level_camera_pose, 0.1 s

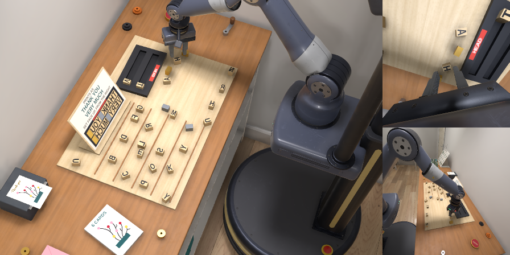R 14 1543 1334, 0 100 0, -96 0 -28, 36. Base. Camera 1617, 3 84 55, 100 -4 0
R504886583500600500404500472036 B500500500

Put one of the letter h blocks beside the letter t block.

R504888584
